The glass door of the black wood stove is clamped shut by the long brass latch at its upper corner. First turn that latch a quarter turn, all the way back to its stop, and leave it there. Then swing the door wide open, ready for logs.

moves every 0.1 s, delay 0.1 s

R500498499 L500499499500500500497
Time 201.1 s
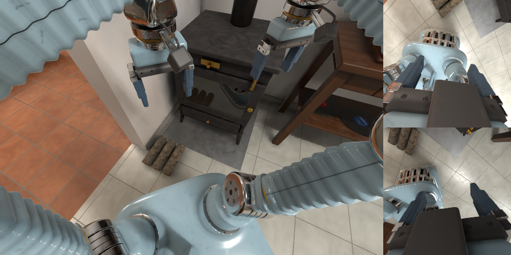C556 R557567343500600500595500533094e566532267 L486565315500600500594500533094e441530252

L502501501501502499500
L507504504502505497497
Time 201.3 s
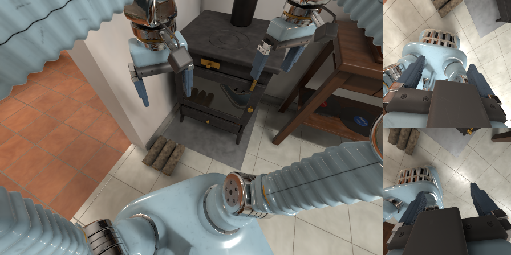C556 R557567343500600500594500533094e566532267 L486565315500600500594500533091e442530253

R499499499 L514508508504510495500
L521512512506514493497
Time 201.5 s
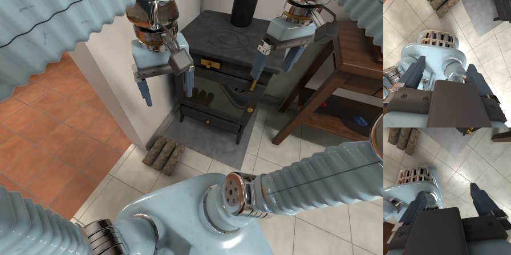C556 R557567343500600499594500533094e566532267 L488566316502600501596497529088e441530253

L526514515508516491500
L527515516508516490497
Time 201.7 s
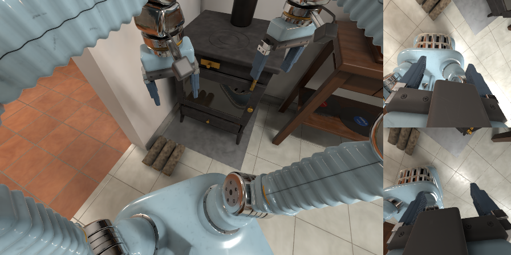C556 R557567343500600499595500533094e566532267 L492569319508600505598492519085e442530253

L527515516508516490500
L528516516509517490497
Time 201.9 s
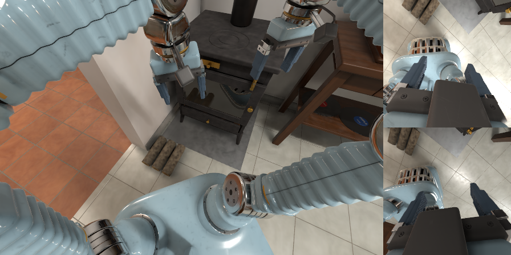C556 R557567343500600500594500533094e566532267 L497573322515598509598485508082e442530254

L528516516509517490500
L528515516509516490497
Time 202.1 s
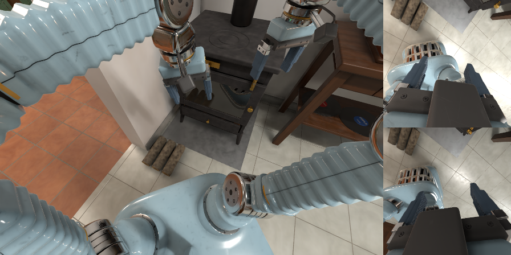C556 R557567343500600500594500533094e566532267 L504577326524596513597477492079e442530256

L529515517510515489500
L529515517510515489500
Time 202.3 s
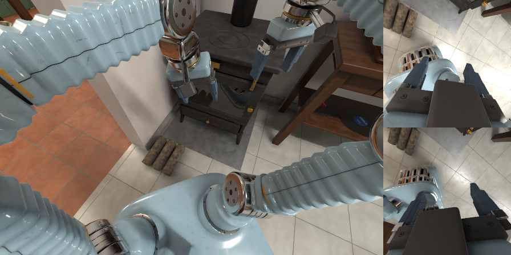C556 R557567342500600500594500533094e566532267 L509579329530594515595473483076e442531257

L529515517511514489500
L529515517511513489494
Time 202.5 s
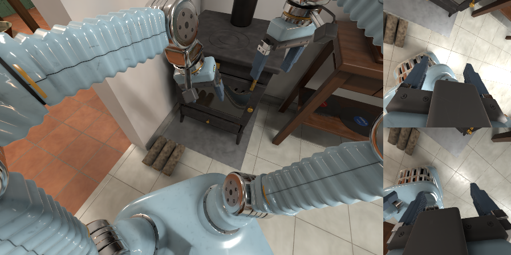C556 R557567342500600500594500533094e566532267 L514583332538591518590467472076e442531259

L530515518512513488500
L530515518512513488500
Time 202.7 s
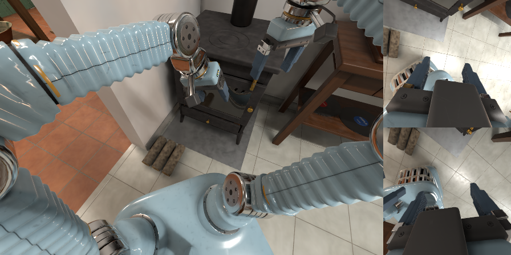C556 R557567342500600500594500533094e566532267 L520586336546586521585463462070e442532261

L530515518513512487500
L530514518513510487495
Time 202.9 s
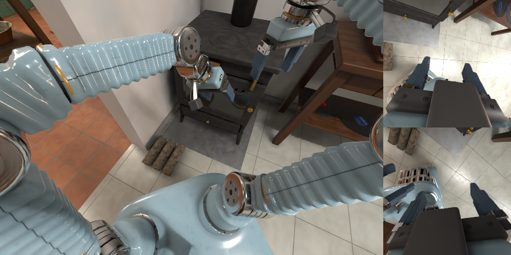C556 R557567342500600500594500533094e566532267 L526589340555580523578461451070e442533264

L530515519514509487500
L530514519515508487497
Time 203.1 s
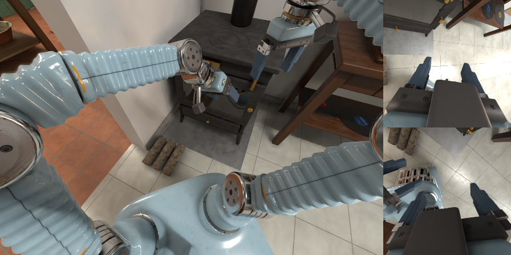C556 R557567342500600500594500533094e566532267 L534593344565571526569459441065e442536271

L531514520516507487500
L530514520516506487497
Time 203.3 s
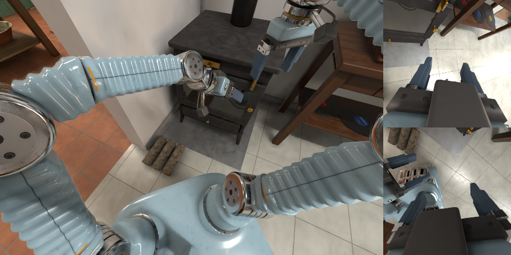C556 R557567342500600500594500533094e566532267 L538595347570565529564459435062e442537274

L529513520516503487500
L528513521517501487497
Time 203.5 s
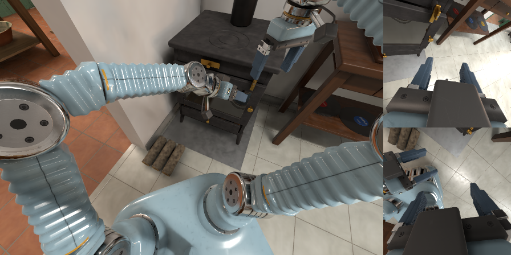C556 R557567342500600500594500533094e566532267 L544599351577556532558461428059e441541281

L528511520517499488500
L527511520518497488497
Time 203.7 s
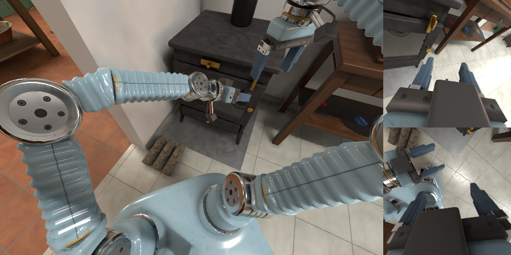C556 R557567342500600500594500533094e566532266 L550601356581545538555465424056e440547289

L525509520518495489500
L523510520518492490497
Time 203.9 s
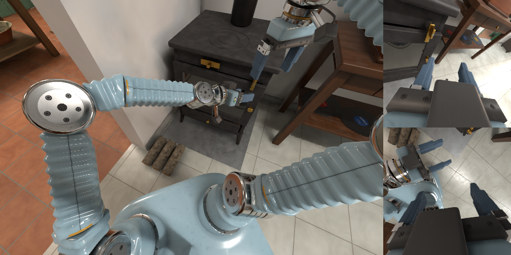C556 R557567342500600500594500533094e566532266 L556604361583532546555472421053e440558301

L521508519517490491500
L519508517516488493497
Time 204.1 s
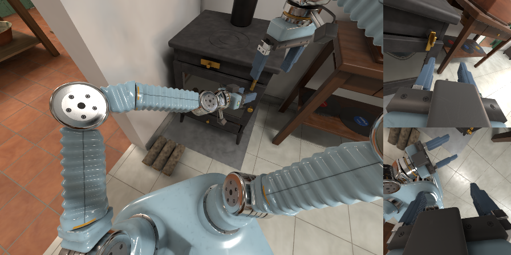C556 R557567342500600500594500533094e566532266 L561606364581522554558477422050e443565306

L515506516515486495500e529522513
L513505514513484497497
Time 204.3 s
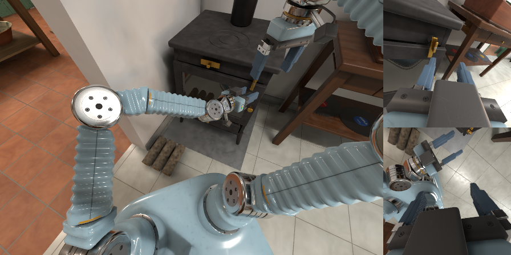C556 R557567342500600500594500533094e566532266 L563608367578515561562481424047e446567307

L510504514512483498500
L508503513511482500497
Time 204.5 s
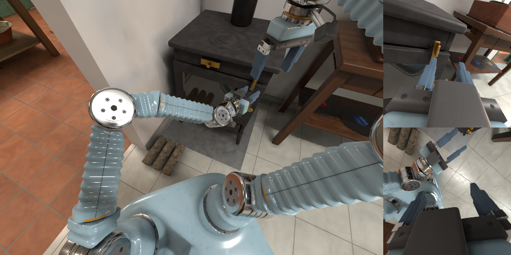C556 R557567342500600499595500533094e566532266 L566609371569506572572488432044e456571309

L505502511509481502500
L503501508507481504497
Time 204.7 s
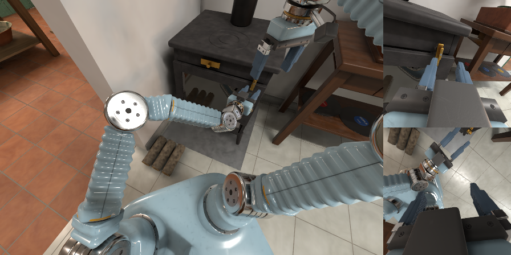C556 R557567342500600499595500533094e566532266 L567610373562503578578491438041e459572309

L501500506505483504500
L500499505504487504500
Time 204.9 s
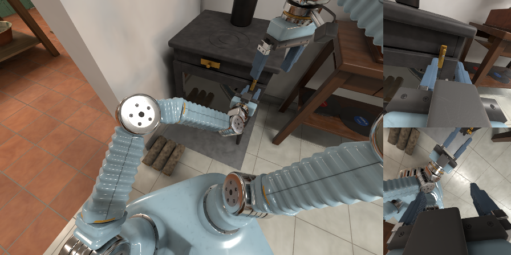C556 R557567342500600499595500533094e566532266 L567610375550501587587497450038e469572306

L499498502502491503500
L499498500501496501500
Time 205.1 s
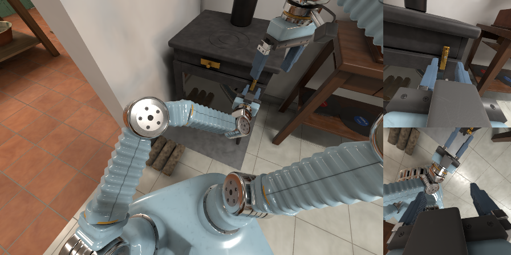C556 R557567342500600499595500533094e566532266 L567611376544500590590500456038e473573305

hold
hold
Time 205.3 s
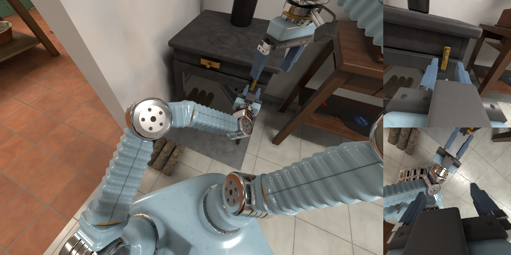C556 R557567342500600499594500533094e566532267 L567610376543500590590500457038e473573305

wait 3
L499497499
hold
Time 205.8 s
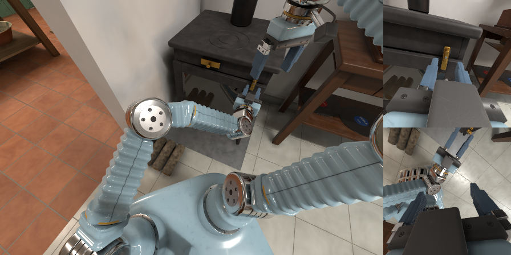C556 R557567342500600499594500533094e566532266 L567610376543500590590500457038e473573305

L499497499
hold
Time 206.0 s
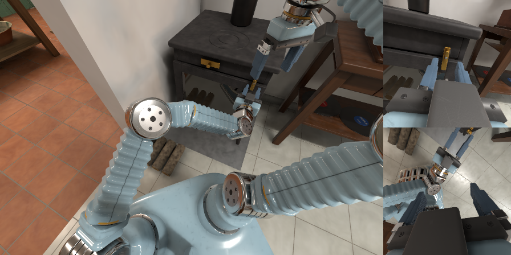C556 R557567342500600499594500533094e566532266 L567610376543500590590500457038e473573305

hold
L503497506500500500497
L506497514
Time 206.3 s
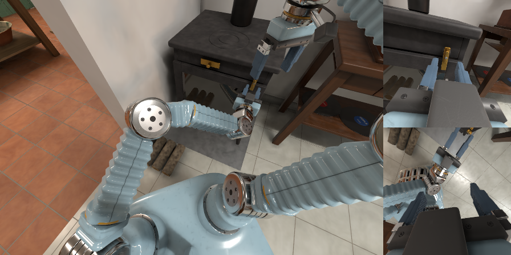C556 R557567342500600499594500533094e566532266 L567610376543500590590500457037e473572305

L508498520500500500495
L508498521500500500487
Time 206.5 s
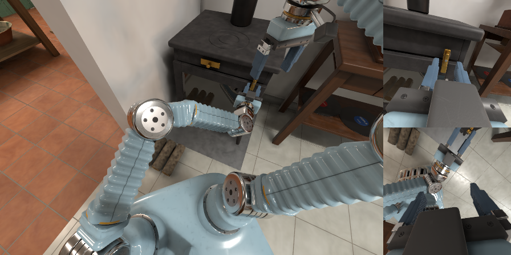C556 R557567342500600500594500533094e566532266 L569610379543500590590500457030e474574305

L508498517
L506498512
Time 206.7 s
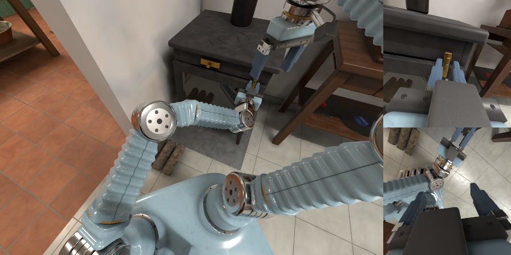C556 R557567342500600500594500533094e566532266 L570610384543500590590500457022e476576306

hold
hold
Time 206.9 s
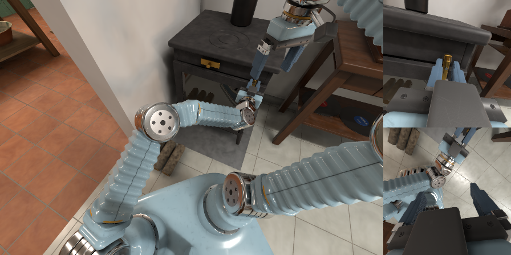C556 R557567342500600500594500533094e566532266 L572610386543500590590500457022e477578306

hold
L500498500500500500478
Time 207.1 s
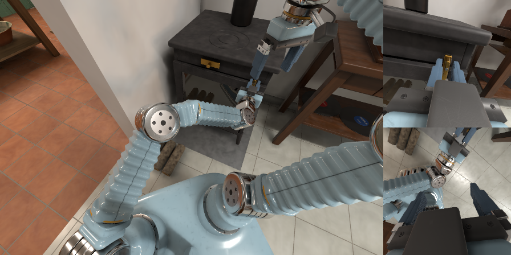C556 R557567342500600499594500533094e566532266 L572610386543500590590500457022e478578306

hold
L500498499
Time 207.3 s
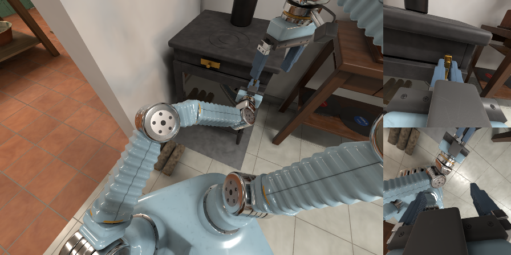C556 R557567342500600499594500533094e566532266 L572610386543500590590500457008e478578306

hold
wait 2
L500498499506500512500
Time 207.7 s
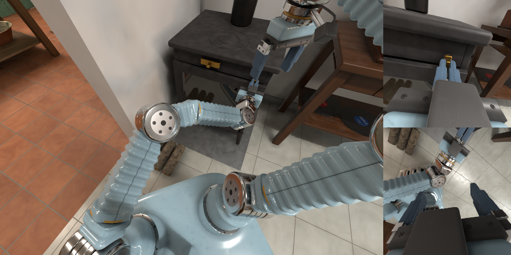C556 R557567342500600499594500533094e566532266 L572610386543500590590500457008e478578306

L500498499513500526500e508493493
L500498499520500541500
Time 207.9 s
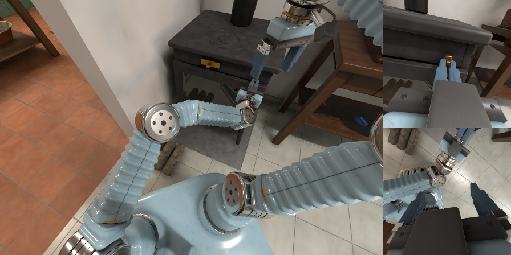C556 R557567342500600499594500533094e566532266 L572610386543500590590504457008e478577306

L500498499524500549500
L499498499526500554500
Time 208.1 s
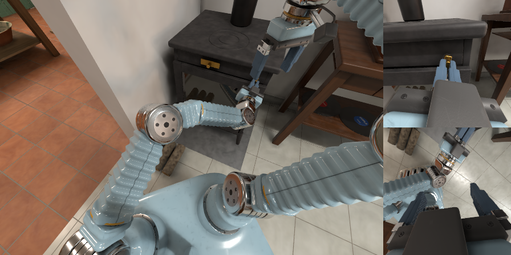C556 R557567342500600500594500533094e566532266 L572610386543500590585532459008e480575303

L499498499526500555500
L499498499526500553500
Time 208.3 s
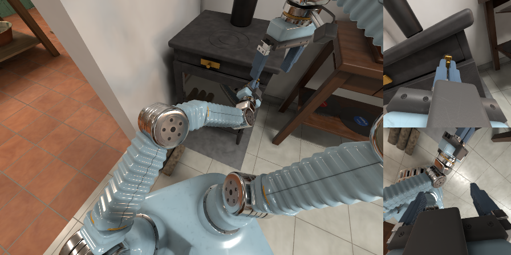C556 R557567342500600499595500533094e566532266 L572610386543500590568566467008e484572299

L499498499524500549500
L499497499520500541500
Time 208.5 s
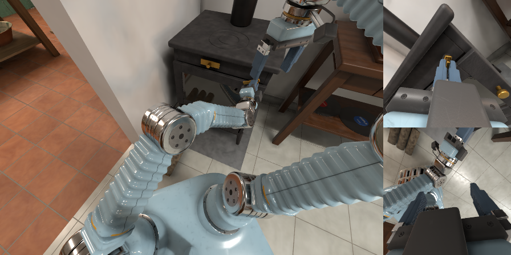C556 R557567342500600499594500533094e566532267 L572610386543500590532594485008e490569293

L498497499515500531500e510497489
L498497499509500518500
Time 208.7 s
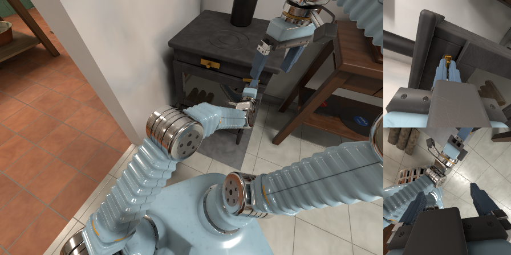C556 R557567342500600499594500533094e566532267 L572610386543500590511599495008e492569291

hold
L499498499500500500500
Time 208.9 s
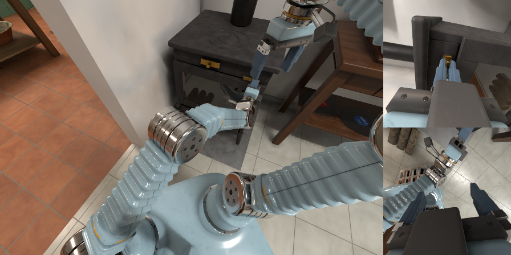C556 R557567342500600499595500533094e566532266 L572610386543500590499600500008e493568290

hold
hold
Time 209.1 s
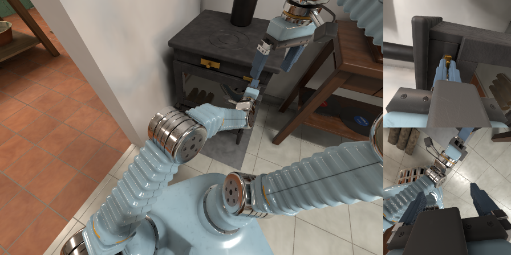C556 R557567342500600499594500533094e566532266 L572610386543500590500600500008e493568290

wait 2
L499498499501500501516
L499498498501500501540
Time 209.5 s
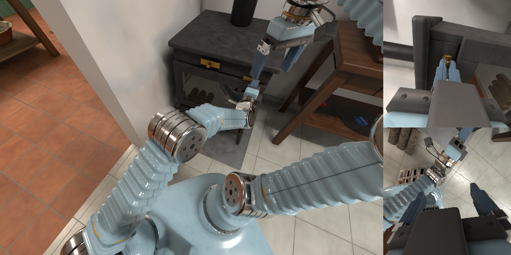C556 R557567342500600499594500533094e566532266 L572610386543500590500600500008e493568290

L495499490500500501540
L492502481500500500500
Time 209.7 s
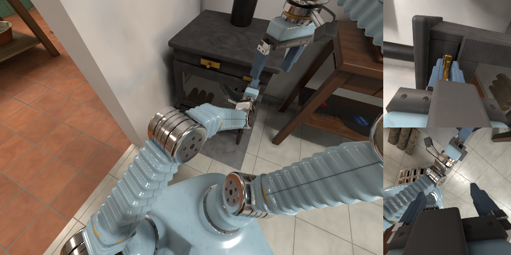C556 R557567342500600499594500533094e566532266 L572610386543500590499600501026e493568290

L490514473498500496500
L492528470496500491500
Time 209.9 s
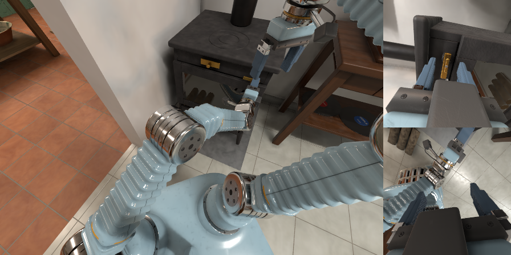C556 R557567342500600499594500533094e566532267 L570611381543500590500600500052e491565289

L496537476494500486500
L501539484492500483500
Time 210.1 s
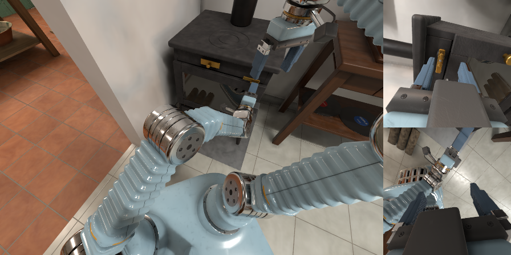C556 R557567342500600499594500533094e566532267 L569615377543500590504600498052e491565289

L505540491491500482500
L506538494492500482500
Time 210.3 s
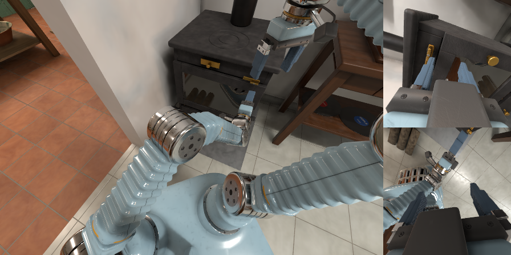C556 R557567342500600499594500533094e566532267 L569624374543500590515599493052e493569291

L507538497492500482500
L510538499492500482500
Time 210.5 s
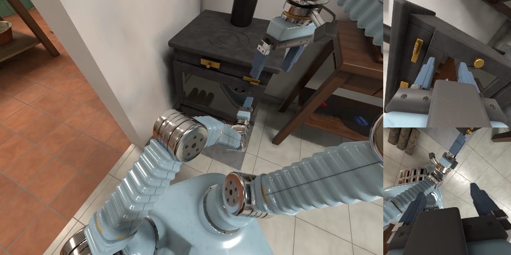C556 R557567342500600500594500533094e566532267 L570631372543500590527595487052e494575294

L513539507492500483500
L516538513493500485500
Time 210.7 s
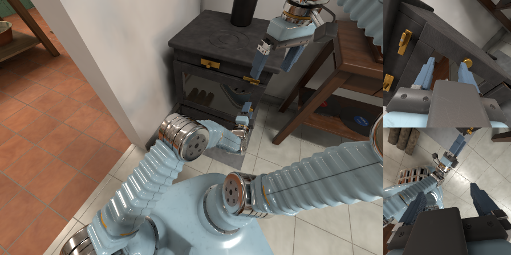C556 R557567342500600500594500533094e566532267 L572639372543500590539590482052e496581296

L515528520495500490500
L514515522498501496492
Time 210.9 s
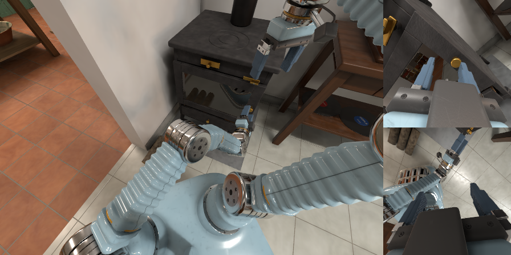C556 R557567342500600500594500533094e566532266 L575647375543499590549585478052e498591299

L511504520
L507500515
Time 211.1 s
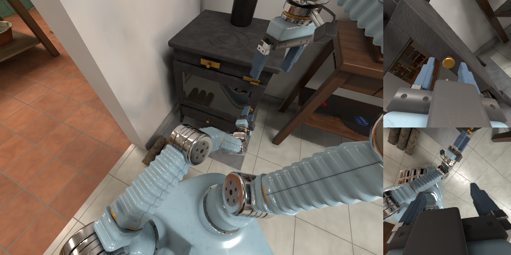C556 R557567342500600500594500533094e566532266 L578652380543499590552582476044e500600300

L503498507
hold
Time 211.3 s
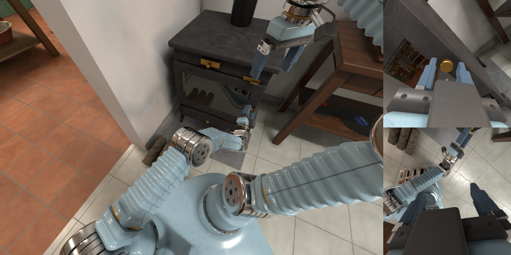C556 R557567342500600500594500533094e566532266 L579652383543499590552582476044e500601300

L500498500
L500497500500500500460
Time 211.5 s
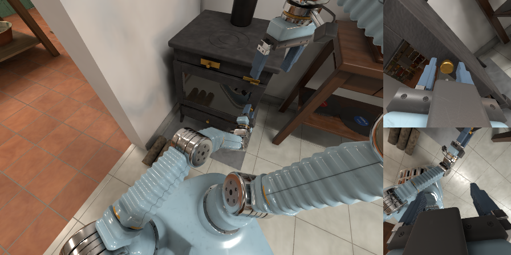C556 R557567342500600500594500533094e566532266 L580652383543500590551582476044e500601300

L500498500500500500460
L500498499500500500463
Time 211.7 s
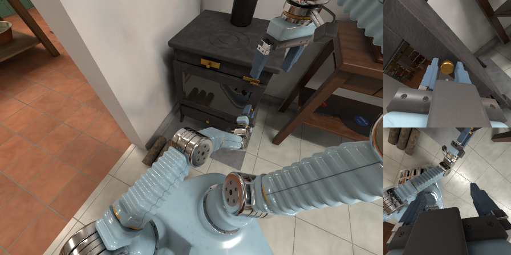C556 R557567342500600499594500533094e566532266 L580652384543500590551582476030e500601300

hold
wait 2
L498498495500501500500e496498503
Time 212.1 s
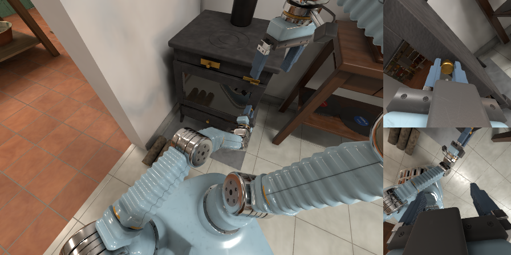C556 R557567342500600499594500533094e566532266 L580652384543500590551582476027e500601300

L495498490500503500500
L491498483501505500500
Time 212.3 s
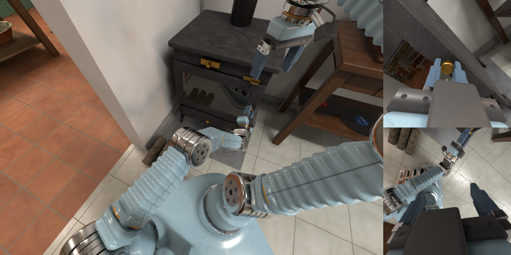C556 R557567342500600499594500533094e566532266 L579652383544500590551582475027e500601300

L487498476501507500500
L483498471501509499500
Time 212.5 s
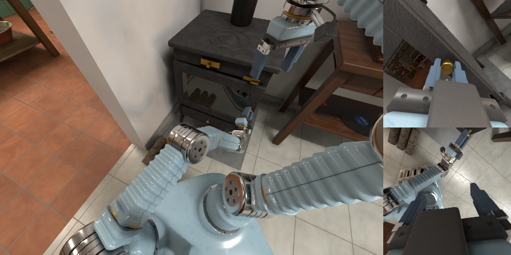C556 R557567342500600499594500533094e566532266 L577652379547499588550582474027e498598301

L479498466501511499500
L472498460501514499500
